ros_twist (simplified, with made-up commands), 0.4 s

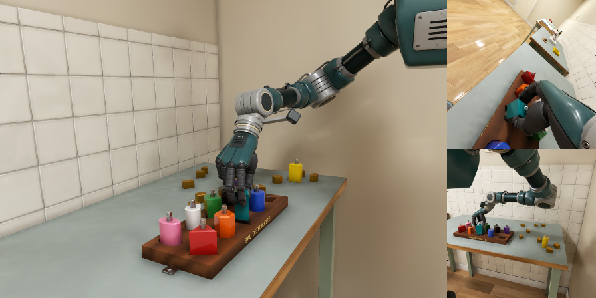R 387 139 82, 0 0 -100, -3 100 0, 25, tips 15 25 124, 24 65 126, 6 66 125, -10 43 56, -22 41 51. Base. Camera 84 750 316, 49 -85 -18, -87 -49 -3

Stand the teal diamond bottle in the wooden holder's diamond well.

twist: {linear: {x: 0.000, y: -0.001, z: -0.024}, angular: {x: -0.02, y: 0.01, z: 0.00}}
gripper: {position: 0.010}
thumb: {thumb_x: 0.000, thumb_y: 0.000, thumb_z: 0.000}
index: {index_x: 0.000, index_y: 0.000, index_z: 0.000}
middle: {middle_x: 0.000, middle_y: 0.000, middle_z: 0.000}
ring: {ring_x: 0.000, ring_y: 0.000, ring_z: 0.000}
little: {little_x: 0.000, little_y: 0.000, little_z: 0.000}
cmd_vel: {linear: {x: 0.000, y: 0.000}, angular: {z: 0.000}}
